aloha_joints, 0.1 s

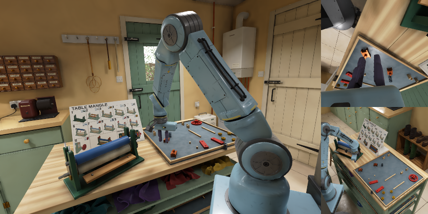R joints -4 28 -35 122 15 44 25, 438 -163 979, 0 0 -100, 100 7 0, 21. Torso joints 551. Base. Camera 144 460 1291, 41 -89 -21, -91 -41 -6
[-0.076, 0.487, -0.616, 2.131, 0.266, 0.765, 0.444, 0.30, 0.551, 0.000, 0.000, 0.000]

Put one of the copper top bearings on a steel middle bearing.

[0.049, 0.507, -0.573, 2.152, 0.294, 0.701, 0.302, 0.30, 0.551, 0.000, 0.000, 0.000]
